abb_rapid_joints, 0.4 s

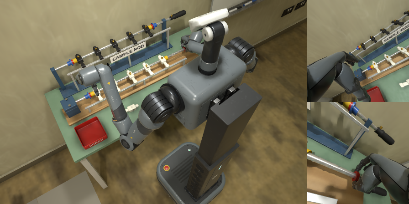R joints 0 38 -19 95 10 -55 47, 548 -378 89, 0 0 -100, 94 -33 0, 13, tips 16 27 123, 25 67 125, 6 45 64, -13 42 57. L joints 9 20 13 137 24 -109 8, 469 336 371, 0 0 -100, -100 0 0, 96, tips 17 13 122, 29 -106 123, 6 -107 125, -18 -107 121. Torso joints 833. Base. Camera -332 512 1390, 44 -30 -85, -61 -79 -4
T_ROB_R: MoveAbsJ [0.2,38.5,-18.9,95.0,10.0,-54.8,47.5], vmax, fine, tool0;
T_ROB_R: g_MoveTo 12.8;
T_ROB_R: Set_thumb [15.7,26.7,123.1];
T_ROB_R: Set_index [25.4,67.3,124.8];
T_ROB_R: Set_middle [5.6,44.8,63.6];
T_ROB_R: Set_ring [-13.5,42.0,56.9];
T_ROB_L: MoveAbsJ [8.5,20.5,12.8,136.5,23.9,-108.8,8.4], vmax, fine, tool0;
T_ROB_L: g_MoveTo 96.0;
T_ROB_L: Set_thumb [16.9,12.6,122.0];
T_ROB_L: Set_index [29.1,-106.0,123.5];
T_ROB_L: Set_middle [5.6,-106.9,124.6];
T_ROB_L: Set_ring [-18.0,-107.0,121.0];
Set_torso [833.2];
Set_base [0.0,0.0,0.0];

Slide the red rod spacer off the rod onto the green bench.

T_ROB_R: MoveAbsJ [-2.5,45.6,-14.1,90.8,20.6,-47.4,40.5], vmax, fine, tool0;
T_ROB_R: g_MoveTo 0.0;
T_ROB_R: Set_thumb [18.2,38.6,120.3];
T_ROB_R: Set_index [24.4,55.2,121.6];
T_ROB_R: Set_middle [5.6,45.0,63.5];
T_ROB_R: Set_ring [-13.3,41.4,57.4];
T_ROB_L: MoveAbsJ [8.4,20.5,12.8,136.6,23.8,-108.6,8.4], vmax, fine, tool0;
Set_torso [834.2];
